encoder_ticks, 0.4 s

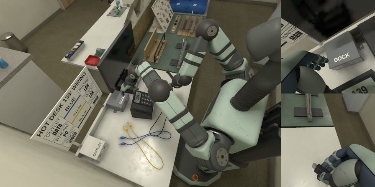R joints 137 -1 51 130 63 -20 152, 388 -141 166, 53 7 -84, -43 -84 -34, 5, tips 12 30 104, 18 48 103, 3 48 104, -8 28 56. L joints 127 -8 37 71 54 -30 26, 588 59 207, -16 -18 -97, -76 -61 24, 81, tips 13 10 103, 18 -89 104, 3 -89 105, -11 -90 102. Torso joints 689. Base. Camera 195 397 942, 37 -40 -84, -83 -55 -10
3606,2039,2625,3525,2766,1825,3780,5,12,30,104,18,48,103,3,48,104,-8,28,56,3490,1956,2466,2856,2665,1704,2343,81,13,10,103,18,-89,104,3,-89,105,-11,-90,102,689,0,0,2048

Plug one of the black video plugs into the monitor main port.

3609,2045,2626,3532,2764,1833,3778,0,11,53,95,17,36,98,4,37,99,-8,27,56,3358,1915,2458,2766,2676,1720,2457,81,13,10,103,18,-89,104,3,-89,105,-11,-90,102,689,0,0,2048
